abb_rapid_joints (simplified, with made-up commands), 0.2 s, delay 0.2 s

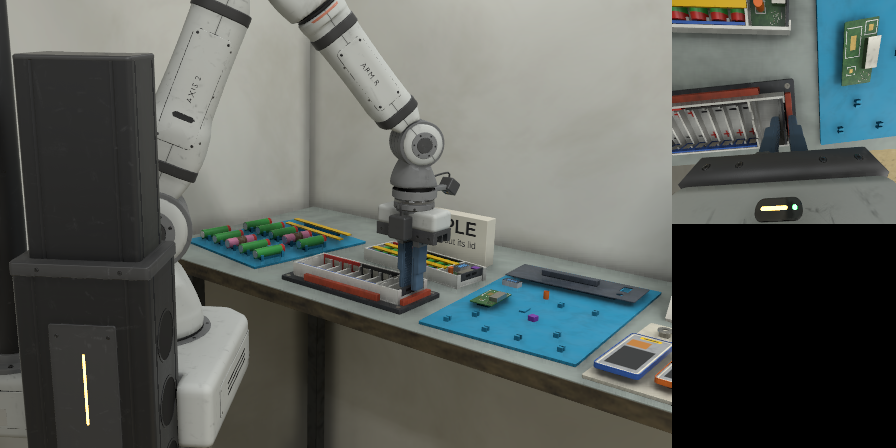R joints 72 15 126 0 39 -35, 183 -383 858, 0 0 -100, -60 -80 0, 12. Torso joints 400. Camera -1035 -352 1257, 97 7 -25, 8 -100 1
MoveAbsJ [72.1,15.1,126.1,-0.2,38.7,-35.0], v10, fine, tool0;
g_MoveTo 12.5;
Set_torso [399.6];

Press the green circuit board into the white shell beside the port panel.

MoveAbsJ [73.1,14.0,121.0,0.1,45.0,-23.4], v150, fine, tool0;
g_MoveTo 44.5;
